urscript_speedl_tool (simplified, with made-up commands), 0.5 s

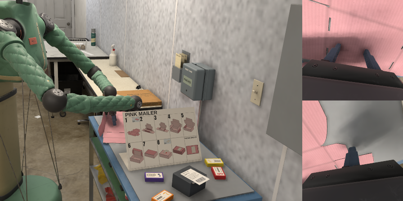R -55 853 1817, 0 100 0, -2 0 -100, 0. L -192 869 2049, 17 99 1, 8 0 -100, 70. Base. Camera 893, 2 33 95, 100 -6 0

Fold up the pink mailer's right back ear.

right: speedl(in_tool([-0.001, -0.030, 0.035, 0.01, -0.03, 0.01]), a=5)
right: rq_move(255)
left: speedl(in_tool([0.000, 0.001, 0.000, 0.00, 0.00, 0.00]), a=5)
left: rq_move(93)
set_base([0.000, 0.000, -0.002])
